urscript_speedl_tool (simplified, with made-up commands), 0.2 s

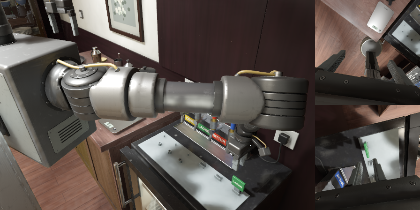R 266 617 569, -1 100 0, -79 0 -61, 27. L -385 207 931, 0 100 0, 87 0 -50, 110. Base. Camera 766, -2 53 85, 100 4 0

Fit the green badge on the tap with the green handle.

right: speedl(in_tool([0.058, 0.009, 0.109, 0.00, 0.00, 0.00]), a=5)
right: rq_move(192)
left: speedl(in_tool([0.000, 0.000, 0.000, 0.00, 0.00, 0.00]), a=5)
left: rq_move(0)
set_base([0.000, 0.000, 0.00])
